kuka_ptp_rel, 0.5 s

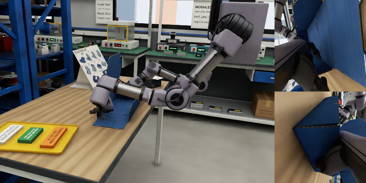R joints 8 -5 102 37 -68 -104, 564 -135 29, 72 1 -70, 4 100 6, 3, tips 14 38 123, 21 56 124, 5 57 125, -12 59 121, -32 64 109. L joints 30 9 72 64 -86 -142, 623 175 33, 69 -40 -61, 55 83 8, 30, tips 16 -16 109, 24 -78 111, 5 -43 75, -11 -40 66, -27 -37 59. Torso joints 444. Base. Camera 215 1202 498, 19 -93 -30, -98 -21 4

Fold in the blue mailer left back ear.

R: PTP_REL {A1 0.04, A2 -0.11, A3 -0.07, A4 -0.07, A5 0.03, A6 -0.03}
R: GRIP(0.0)
L: PTP_REL {A1 2.05, A2 -0.53, A3 -3.39, A4 -1.64, A5 0.32, A6 -2.65}
L: GRIP(28.3)
L: SET_thumb({thumb_x -0.9, thumb_y 1.0, thumb_z 0.0})
L: SET_index({index_x -0.1, index_y -0.2, index_z -1.0})
L: SET_middle({middle_x 0.0, middle_y -0.5, middle_z -0.2})
L: SET_ring({ring_x 0.2, ring_y -0.1, ring_z 0.7})
